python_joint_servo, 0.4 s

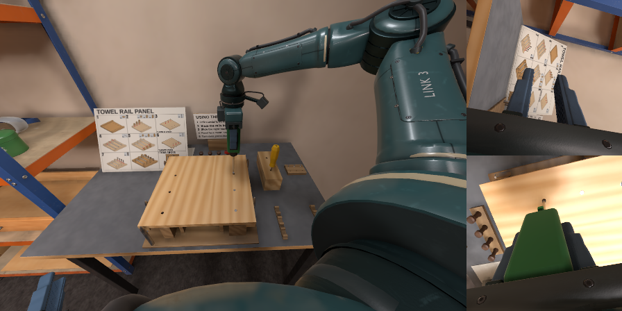R joints -45 137 42 96 121 -75 -27, 474 -277 260, 0 0 -100, -88 48 0, 42. L joints 20 65 -82 130 -65 -74 22, 394 236 111, 100 -2 -2, 2 1 100, 26. Torso joints 361. Base. Head -32 38. Camera 101 -45 542, 67 -42 -62, -53 -85 0
right.servo_j([-0.778, 2.390, 0.725, 1.673, 2.116, -1.314, -0.463])
right.gripper.move(0.042)
left.servo_j([0.355, 1.135, -1.429, 2.264, -1.140, -1.294, 0.386])
left.gripper.move(0.026)
torso.move(0.361)
base.move(0.000, 0.000, 0.000)
head.move(-0.559, 0.665)

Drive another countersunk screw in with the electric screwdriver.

right.servo_j([-0.797, 2.381, 0.718, 1.680, 2.110, -1.287, -0.459])
right.gripper.move(0.032)
left.servo_j([0.357, 1.134, -1.427, 2.265, -1.134, -1.292, 0.383])
